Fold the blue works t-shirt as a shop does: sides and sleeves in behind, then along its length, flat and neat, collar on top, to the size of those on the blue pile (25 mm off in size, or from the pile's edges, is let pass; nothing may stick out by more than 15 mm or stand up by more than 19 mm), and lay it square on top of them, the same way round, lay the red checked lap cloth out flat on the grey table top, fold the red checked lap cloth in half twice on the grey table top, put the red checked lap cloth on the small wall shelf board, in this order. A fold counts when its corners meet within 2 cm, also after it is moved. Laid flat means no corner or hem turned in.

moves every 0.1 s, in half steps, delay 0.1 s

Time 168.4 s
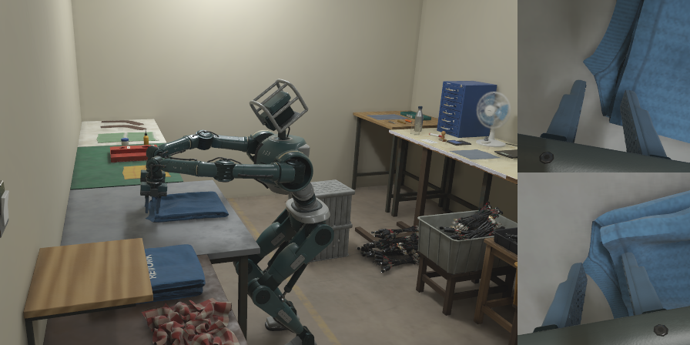C518 R373709794488599497596512525035e430651851 L384709747489599497596512525034e464655736

R476484493498500513505 L476484493496500512505
R483474496496500512500 L482476497497500510500
R491470499496500509503 L490472497497500510507
R504472501 L506474502
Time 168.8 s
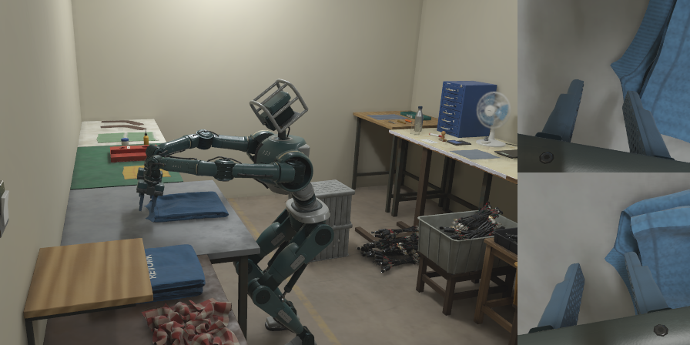C518 R368706792478597495594523524040e430649850 L378706746479598494594522525039e464654736

R519478504 L519476504
R524480507 L525480506
R526482509500500500503 L525480506
R524480507e504474522 L525482506
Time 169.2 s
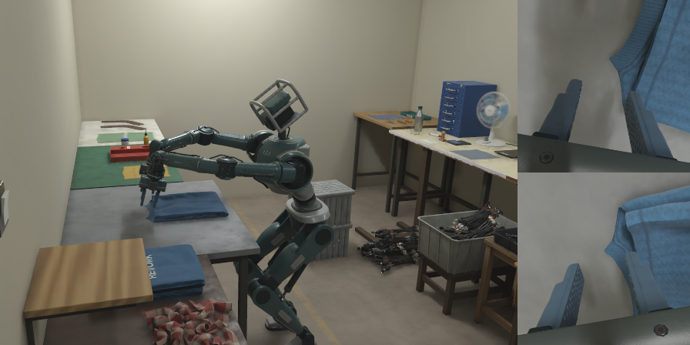C518 R371700793476597493594525524041e430645855 L381701746476597494594525525042e466651730

R525480506 L527482507500500500504e516480474
R525480506 L527480507e516476477
R526480509501500498503 L525480506500500500505
R526482509 L524482507
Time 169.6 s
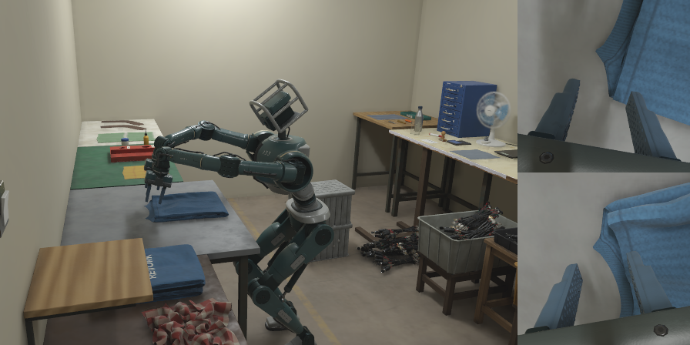C518 R376696794476597493594525524044e431640860 L387697748476597493594525525046e470647725

R525482506500500500500 L525482506
R525480506 L525480506
R524480507500500500503 L524482507501500498503
R520486507 L520486507
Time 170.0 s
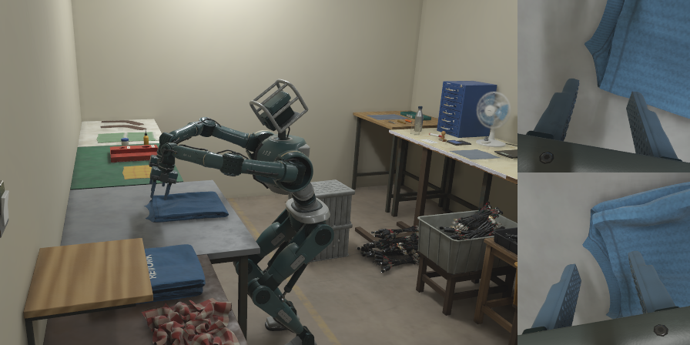C518 R382692796476597494594525524047e432636864 L392692749476597493594525524047e473644721

R514492505 L513490502500500500500
L506494502
R501498498 L502498501
hold
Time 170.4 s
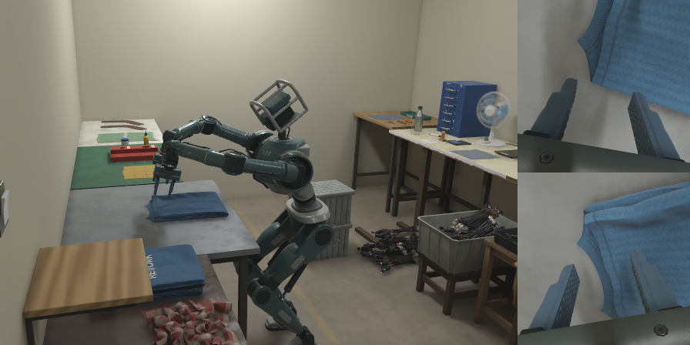C518 R385689797476597494594525524050e432634867 L395690750476597494594525525050e474642719

R500500500
hold
R500492500e500492500 L500492500e500490500
R500478500e500478500 L500478500e500476500
R500464500e501464498 L500464500e500462500
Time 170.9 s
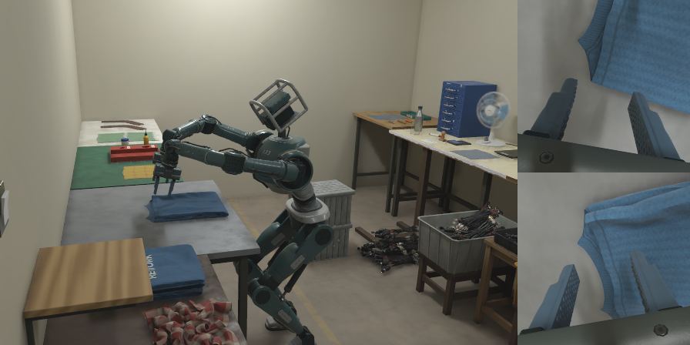C518 R385688797476597494594525524050e432634867 L395689750476597494594525524050e474642719

R500452500e501456498 L500454500e499456502
R500448500e501454498 L500448500e499454502
R500452500e501456498 L500452500e500456500
R500462500e500460500 L500460500e500460500
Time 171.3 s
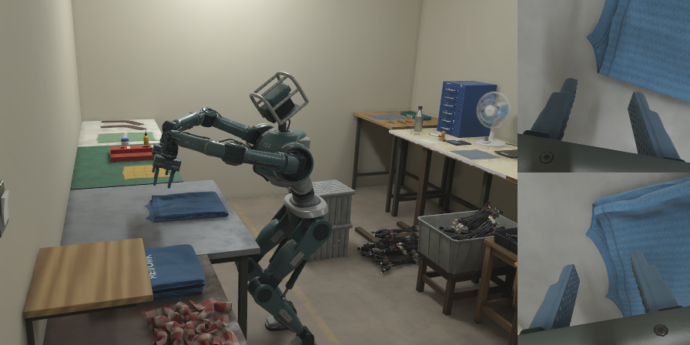C518 R385677797476597494594525524050e432625867 L396678750476597494594525524050e474632719

R500462500e500460500 L500462500e500460500
R500460500e500460500 L500460500e500460500
R500460500e500460500 L500460500e500460500
R500460500e500460500 L498460499e500460500
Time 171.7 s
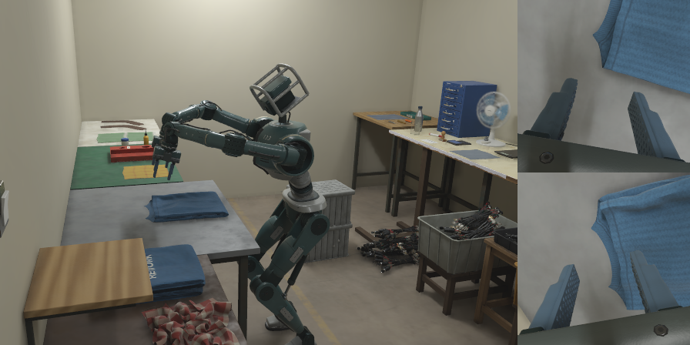C518 R385669797476597494594525524050e433616866 L396669750476597494594525524050e474624719

R500464500e500462500 L500464500e500462500
R500474500e497468500 L500474500e500468497
R500488500e497480500 L500488500e500480497
hold
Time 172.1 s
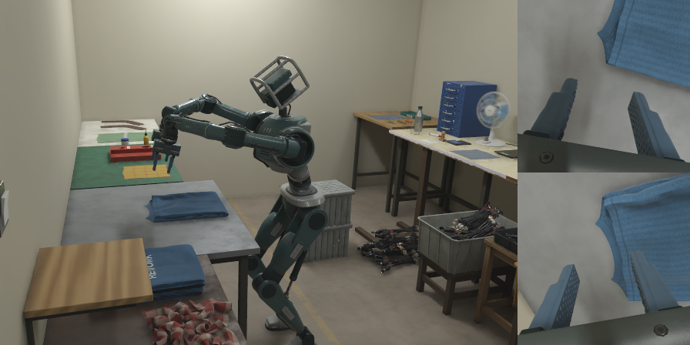C518 R385662797476597494594525524050e432608866 L395662750476597494594525524050e474615719

hold
hold
hold
hold
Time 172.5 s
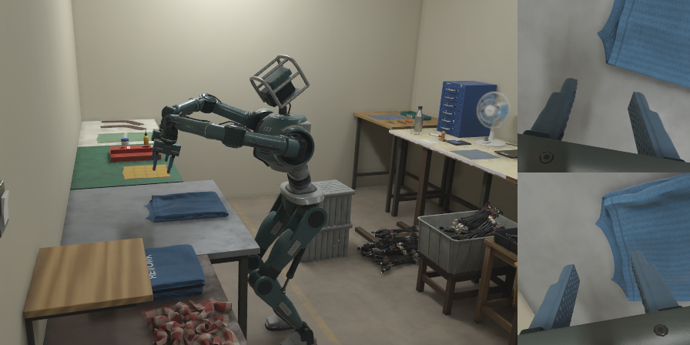C518 R385662797476597494594525524050e432607867 L396663750476597494594525524050e474615719

B498502496
B496505489
B494508480
B492512472
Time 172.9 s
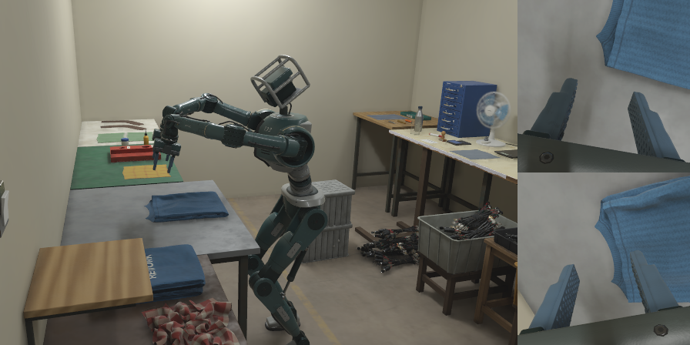C518 R386662799476597494594525522050e434607867 L396663752476597494594525522050e474615719

B490516464
B488519456
B485522449
B484526442
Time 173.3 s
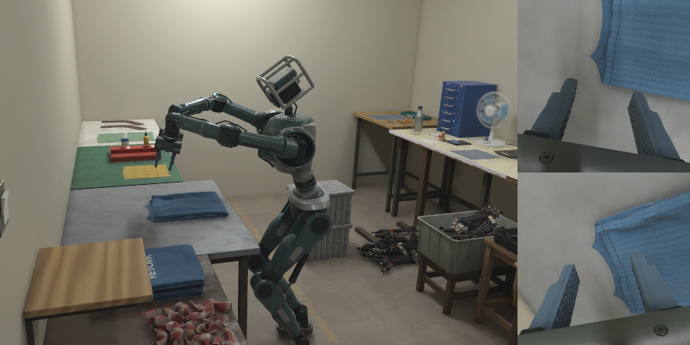C518 R392662813475597498596525509050e450607874 L395663765476597498597524509050e468615722

B483529437
B481530432
B480532427
B479534423
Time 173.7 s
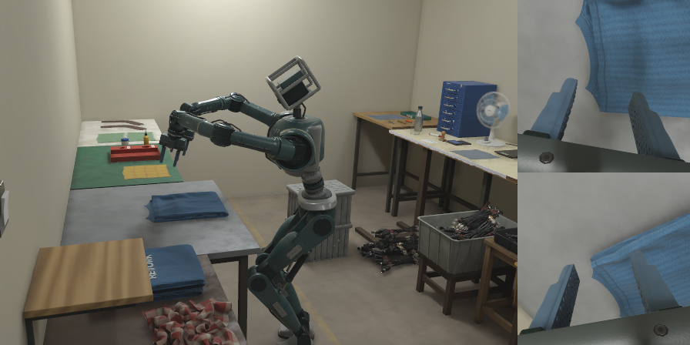C518 R403662829475597502597525492050e468607878 L398663781476597502597524492050e463615725

B479536420
B479536419
B479536419
B478536418
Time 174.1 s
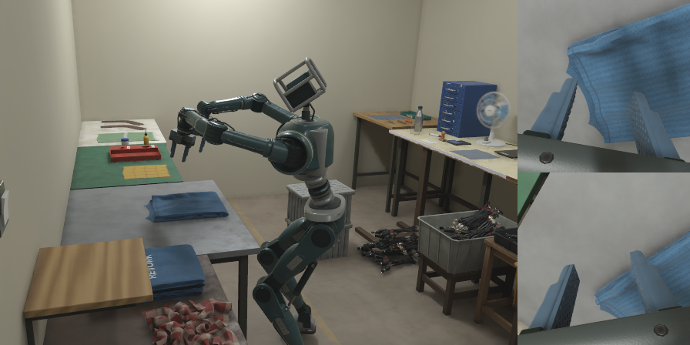C518 R423662847476597508592525469050e497607879 L406663802477597508592524469050e455615732

B478536419
B479535421
B480534424
B481532428
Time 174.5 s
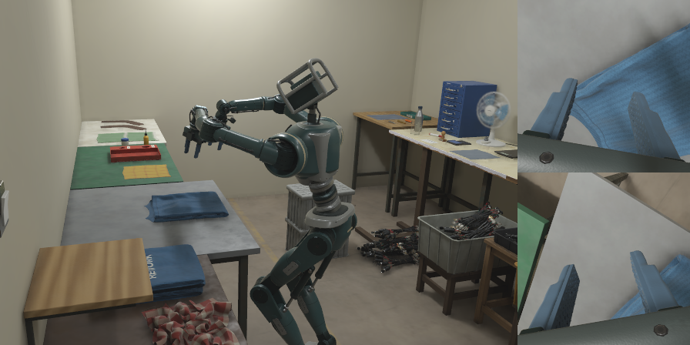C518 R446662860479597513581525447050e527607873 L419663821479597513582525448050e450615740

B481530432
B483528437
B484525443
B486522450
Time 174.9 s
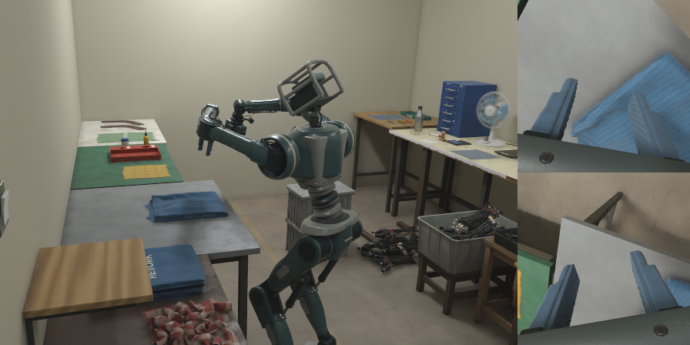C518 R470662866482597518567525430050e554607860 L435663834483597517568525431050e446615750

B488518458
B490515465
B492512472
B495508481
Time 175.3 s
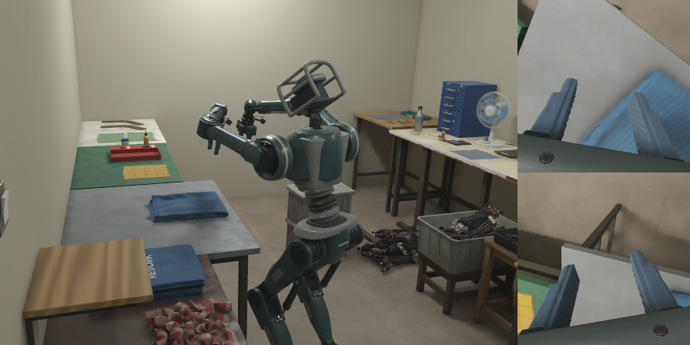C518 R482662868485597520559525423050e565607852 L443663839485597519560525424050e446615755

B497504490
hold
hold
hold
hold
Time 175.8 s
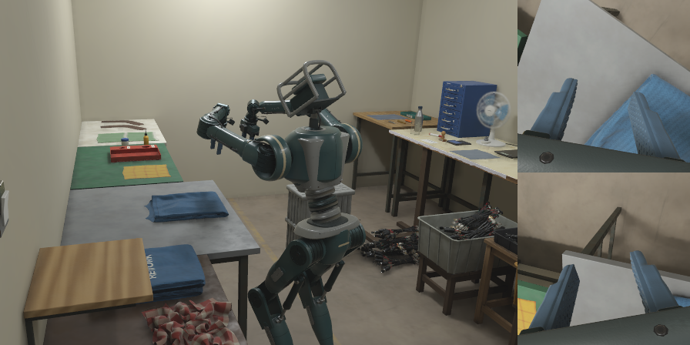C518 R484662868485597520558525422050e566607851 L445663840485597520558525423050e446615755

R504504488498506499500 L497504498498506499500
R507510473497514498506 L493508493497514498505
R508516457494522498500 L486514488494522498500
R513520443492530497505 L484518484492530497505
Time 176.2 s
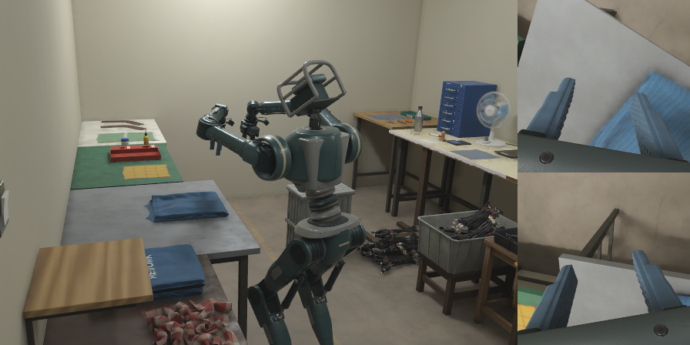C518 R485663864487597519552523418056e566607850 L444664839487597519553523418055e445615755

R517522438491532496500 L483520483491534496500
R515522437491532496504 L483522483491534496504
R515522437491534496500 L483520483491532496500
R514522436491534496504 L483520483491532496504
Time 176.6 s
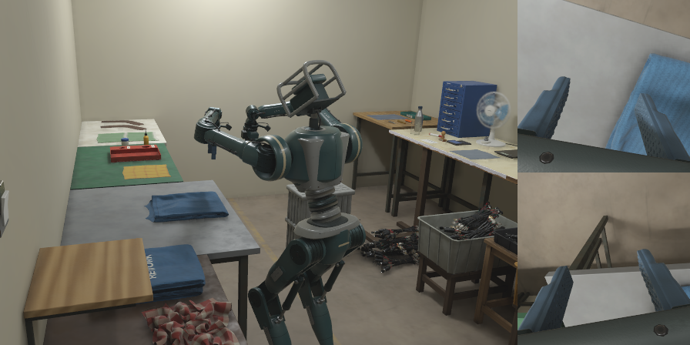C518 R488668851494599515532516407063e565606849 L440668835494599515531516406063e443619753

R509520435490532497500 L485520487490534497500
R506520433488532499504 L490520490490534500504
R501520432490534500500e482494487 L494520491490532500500
R497520432490534500504 L495520494490532500504e507502510
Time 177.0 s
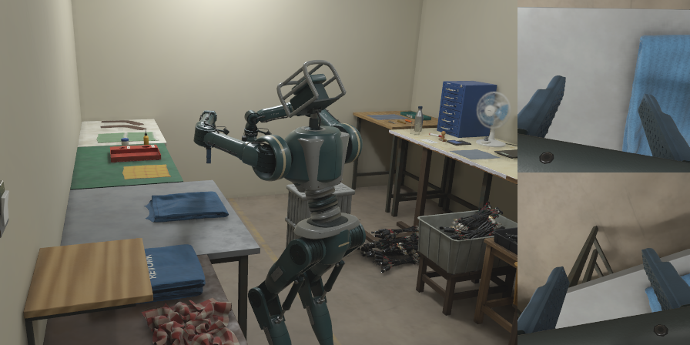C518 R490673834499600508504508400071e562605847 L437673832499600508504508400071e442623754

R496520433490534500500 L496520495490534500500
R496520433490534500504 L496518495492534501504
R497520432490532500500 L496518495490532500500
R494518432489532502504 L496518495489532502504
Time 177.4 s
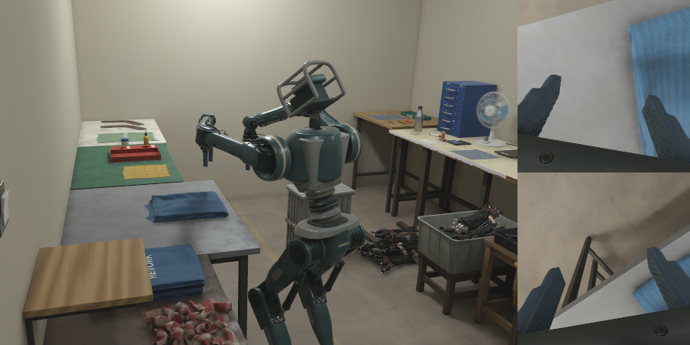C518 R489677821500600502482502402079e558605845 L437677831500600502482502402079e444623756

R489518433490534503500 L503520492490534503500
R485520435490534503504 L509520491492534504504
R481520437491532506500 L511518488492532504500
R478518438491532506504 L515518489492532504503
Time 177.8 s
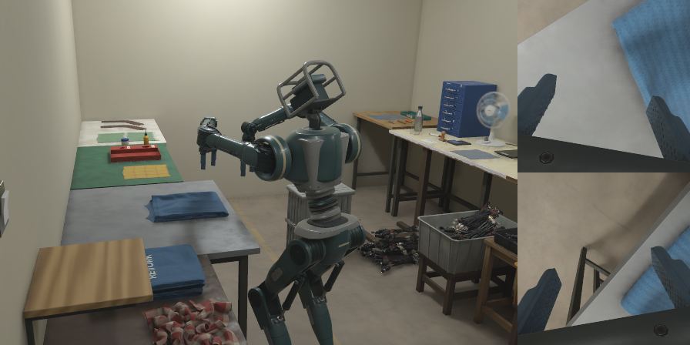C518 R487681807498600495458495409087e553605842 L437681830497600495458494409087e445626758

R478520438491534506500 L515520489491534506500
R477520439491534506503 L514520488491532506504
R477520439491532506500 L515520489492532504500e500498500
R477518439492532504504 L515518486494532505504
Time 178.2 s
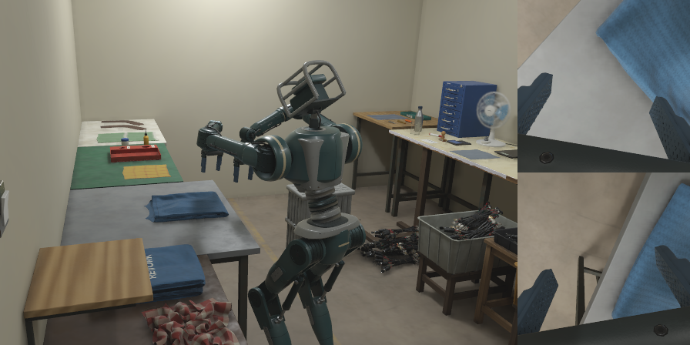C518 R481686792491599490435486425094e545606836 L441686827491599490435486425094e445627758

R473518444494534505500 L517518483493534507500
R470518449494534508504 L521520478493534507504
R469518451494532508500e472492460 L525520476495532507500
R469520451494532508504 L525520476495532507504
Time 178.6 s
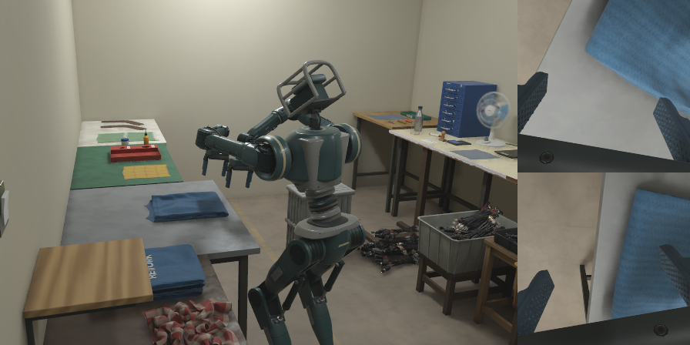C518 R476690782484598489421481442102e540606830 L445690823484598488421480443102e444627757

R471528455494532508500 L522526476494530508500
R472538460494530508500 L522538479495530507500
R475554465495528507500e470536474 L520556482497528505500
R480566473498524506504e470566491 L518568486498524506504
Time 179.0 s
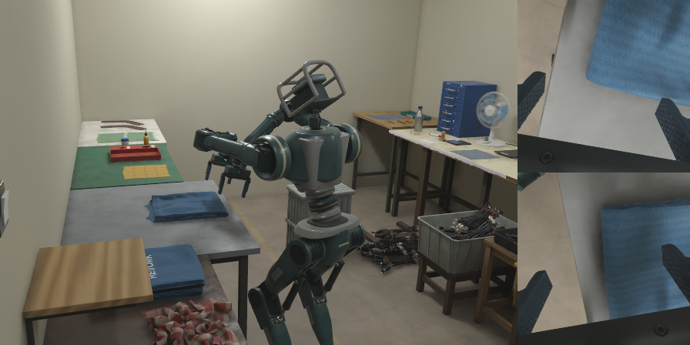C518 R469699771475596490410473465106e531609819 L450699818475596490410473465106e442629754

R485560480498518506500e477566498 L516562492498518506500
R490540486498512503500e486548500 L511542495498510503500
R495520494499506502500e494524501 L505520496500504500500
hold
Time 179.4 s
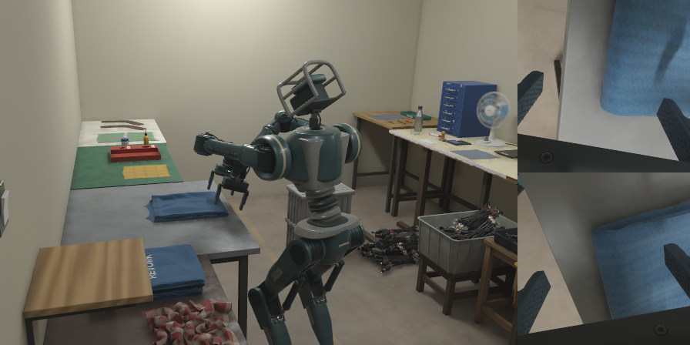C518 R466708768472596492408471474110e528619819 L453708816471595491408470474110e442633755

L500500500500500500500
hold
hold
R502504501e501508506 L500504500
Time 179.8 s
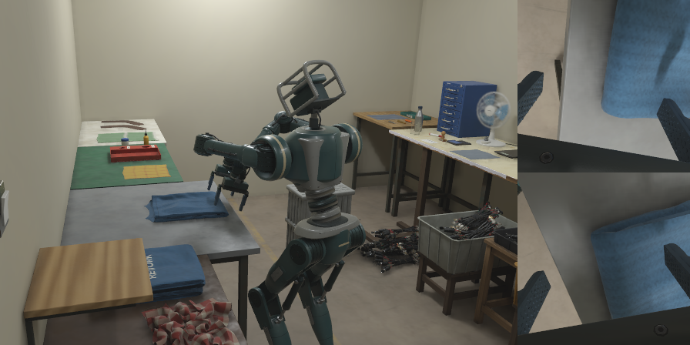C518 R466708768472596492408471474110e528620819 L453708816471595492408470474110e442633755

R503510502e501516508 L500510500
R506518502e502522511 L503520500
R506524502e502526511 L503524500
R508526503500498500500e504524512 L503526500
